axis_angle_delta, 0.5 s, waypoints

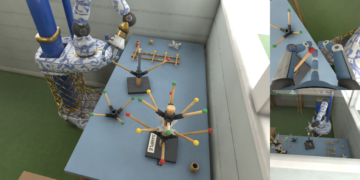R 264 -239 194, -45 -49 -75, -39 86 -33, 20, tips 0 -18 147, 15 9 146, -16 9 147. Base. Camera 468 -1070 819, -4 70 -71, 100 7 1

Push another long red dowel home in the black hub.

position: 0.8 0.9 1.2; rotation: 0.58 -0.09 0.81 0.1; gripper: 4.2; thumb: 0.0 -1.1 0.0; index: 0.9 0.5 0.0; middle: -0.9 0.5 0.0
base: 0.0 0.0 0.0
